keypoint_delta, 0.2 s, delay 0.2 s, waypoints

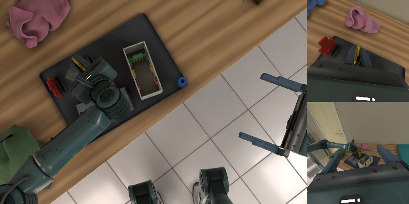R 202 642 28, -93 7 36, 36 -2 93, 110. L -194 884 153, -53 65 55, 71 -1 70, 17. Base. Camera 968, 1 100 6, 100 -1 0

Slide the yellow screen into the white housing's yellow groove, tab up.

L500500501488500488512500512 B500500500
